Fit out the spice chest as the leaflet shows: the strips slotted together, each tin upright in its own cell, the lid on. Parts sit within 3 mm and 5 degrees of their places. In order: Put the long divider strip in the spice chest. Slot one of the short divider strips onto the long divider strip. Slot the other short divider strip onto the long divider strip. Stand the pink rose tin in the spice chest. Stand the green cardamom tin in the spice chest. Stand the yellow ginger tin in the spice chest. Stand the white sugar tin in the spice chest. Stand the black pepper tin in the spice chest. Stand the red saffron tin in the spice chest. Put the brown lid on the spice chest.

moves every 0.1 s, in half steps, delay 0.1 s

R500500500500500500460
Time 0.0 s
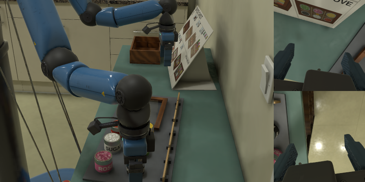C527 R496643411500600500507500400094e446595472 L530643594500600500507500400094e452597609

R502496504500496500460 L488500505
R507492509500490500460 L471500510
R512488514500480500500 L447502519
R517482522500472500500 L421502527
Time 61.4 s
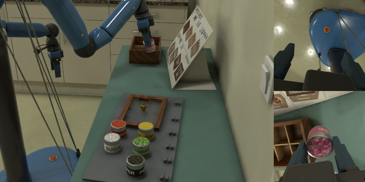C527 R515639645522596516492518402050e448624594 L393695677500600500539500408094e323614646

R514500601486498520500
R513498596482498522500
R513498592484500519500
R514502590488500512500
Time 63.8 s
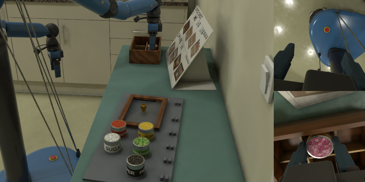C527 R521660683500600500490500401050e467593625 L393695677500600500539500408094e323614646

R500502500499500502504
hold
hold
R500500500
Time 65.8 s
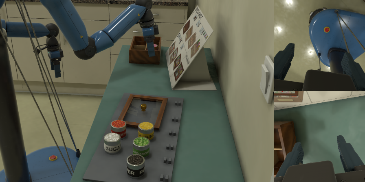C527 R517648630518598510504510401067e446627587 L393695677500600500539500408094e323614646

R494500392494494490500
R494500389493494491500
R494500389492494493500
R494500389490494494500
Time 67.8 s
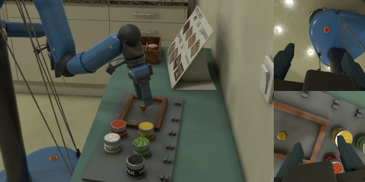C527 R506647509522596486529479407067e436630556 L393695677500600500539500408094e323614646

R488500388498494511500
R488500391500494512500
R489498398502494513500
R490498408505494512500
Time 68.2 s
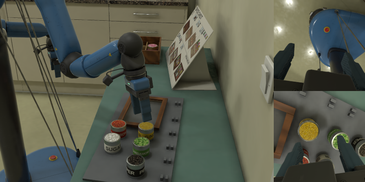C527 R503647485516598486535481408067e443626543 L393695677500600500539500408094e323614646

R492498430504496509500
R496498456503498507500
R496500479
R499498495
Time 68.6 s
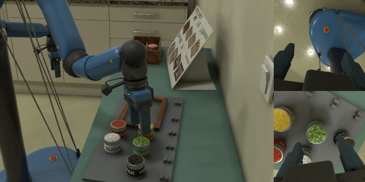C527 R501647470509599490540487409067e448619532 L394695677500600500539500408094e323614646

hold
hold
R501514503504500505500
R500530504509498508500
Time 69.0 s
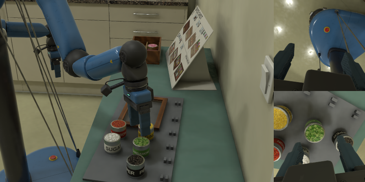C527 R501646469509599490540487409067e448619531 L393695677500600500539500408094e323614646

R500540504513498510500
R500542504513500513500
R501538503
R499532502503500502500
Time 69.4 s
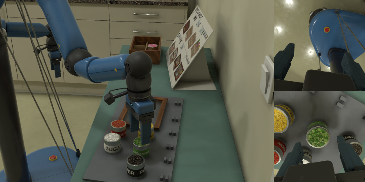C527 R501654470501600499541498409067e450617529 L393695677500600500539500408094e323614646

R499524502
R500518500
R500510500
hold
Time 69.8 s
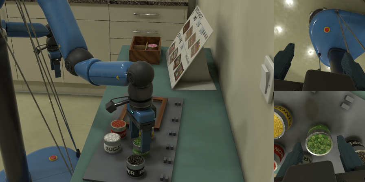C527 R501660470500600500541500409067e450617530 L393695677500600500539500408094e323614646

hold
R500500500500500500460
R500500500500500500460
R500500500500500500460
hold
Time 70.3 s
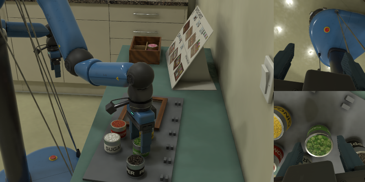C527 R501661470500600500541500409064e450617530 L393695677500600500539500408094e323614646

R500498500500500500460
R500498500500500500460
R500498500500500500490
R499500502500500500490
R499500502500500500490
hold
R500498500
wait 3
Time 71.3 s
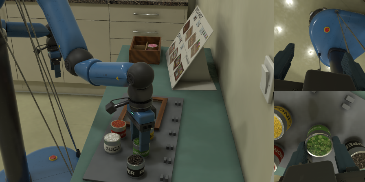C527 R501661470500600500541500409050e450617530 L393695677500600500539500408094e323614646

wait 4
R499476502
R500456500498500499500
R501448498491500495500
R501454498489500491500
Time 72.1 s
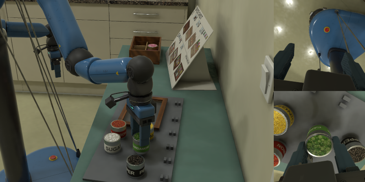C527 R501655470501600499541498409050e450617529 L394695677500600500539500408094e323614646

hold
R500500500502500501500
R500508500
hold
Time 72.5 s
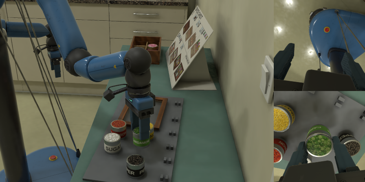C527 R501651470503600496541495409050e450618530 L393695677500600500539500408094e323614646

hold
R500498500
hold
R500488500e500490500 L500490500e500490500
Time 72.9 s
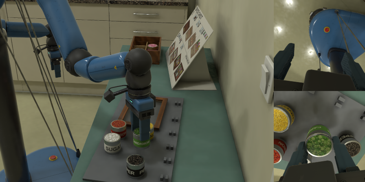C527 R501651470503600496541495409050e450618530 L394695677500600500539500408094e323614646

R500472500e500474500 L500472500e500472500
R500458500e500460500 L500458500e500460500
R500452500e500458500 L500454500e500456500
R500452500e501458498 L500454500e500458500
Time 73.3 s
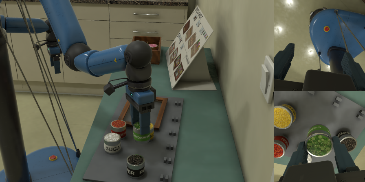C527 R501645470503600496541495409050e450612530 L394688677500600500539500408094e323609646

R499462502e500460500 L498462499e500460500
R499478502e498472503 L498478499e502470501
L500494500
R500500500
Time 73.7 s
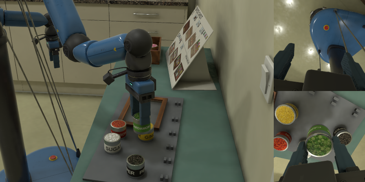C527 R501638470503600496541495409050e450604530 L393681677500600500539500408094e323601646

hold
hold
hold
B502504500
B506515500
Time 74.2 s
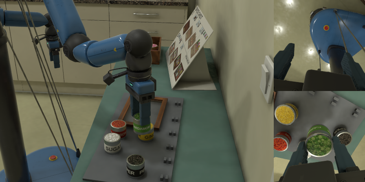C527 R501638470503600496541495409050e450604530 L394682677500600500539500408094e323601647

B512530500
B517541500
B519545500
B517541500
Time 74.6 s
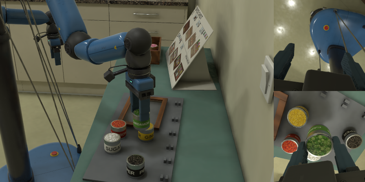C527 R501639484503600496541495409050e449604548 L393681691500600501539500408094e322601664

B513532500
B507517499
hold
hold
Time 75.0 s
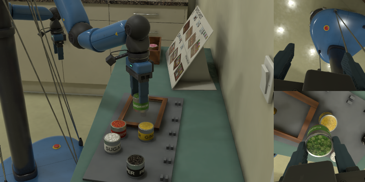C527 R501637500503600495541494409050e449604558 L393682706500600499539499408094e323601674

hold
hold
hold
hold
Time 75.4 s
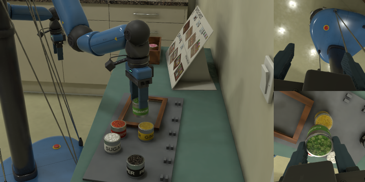C527 R501639496503600496540495409050e449604557 L393681703500600501539500408094e323601674

hold
hold
hold
R502500501
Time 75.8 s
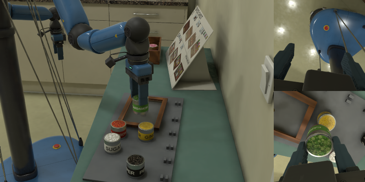C527 R501638498503600496541495409050e449604558 L393682704500600500539500408094e322601674

R503498523498500496500
R504496544494498494500
R508496570493496491500
R511498591493496489500
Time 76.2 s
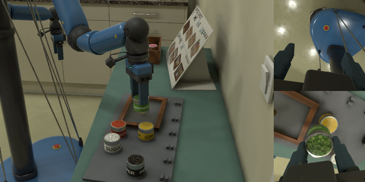C527 R502638502505600494541492409050e448607561 L393681704500600500539500408094e322601674

R511502602493496489500
R513502608496496491500
R514500610500496493500
R514500610501496491500
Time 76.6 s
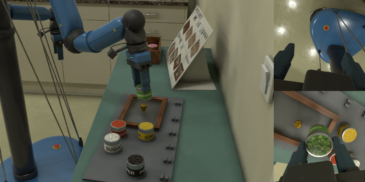C527 R504638523514598488543484411050e440614576 L393681704500600500539500408094e322601674

R512502612502496492500
R512500612503494495500
R512500612505494496500
R511502611506496494500
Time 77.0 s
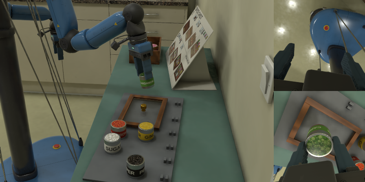C527 R508638548519598489545482413050e433618587 L393681704500600500539500408094e322601674

R512502612508496495500
R511500614508494498500
R511500614507494500500
R511500614507494500500
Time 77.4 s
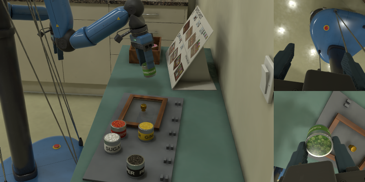C527 R510638573522597494547484413050e429619593 L393681704500600500539500408094e322601674

R511500614509494501500
R511502614509494501500
R511502614509496501500
R511500614508496502500
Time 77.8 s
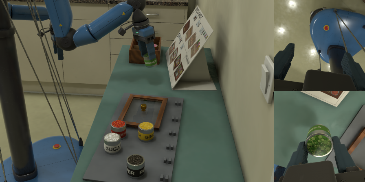C527 R513639597522597500551488415050e429619596 L393681704500600500539500408094e322601674

R511500614508494502500
R511500614507494504500
R511500614506496506500
R510500613503496507500
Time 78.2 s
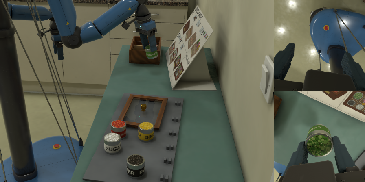C527 R515639622521598505554493416050e434618601 L393681704500600500539500408094e322601674

R510500613503494507500
R510500613502494508500
R510500613498496511500
R511498611497496512500
